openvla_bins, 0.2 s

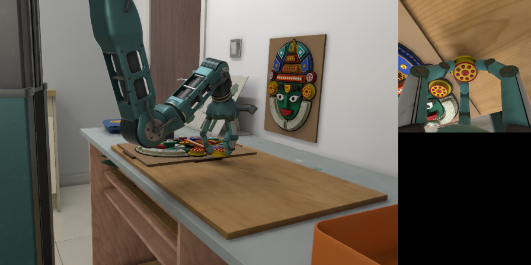R 68 48 1079, -2 98 19, -45 16 -88, 43, tips 0 -28 152, 27 15 153, -27 15 153. Base. Camera 302, 3 -98 -18

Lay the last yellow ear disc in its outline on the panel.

112 114 149 129 100 123 49 128 128 128 128 128 128 128 128 128 128 128 128
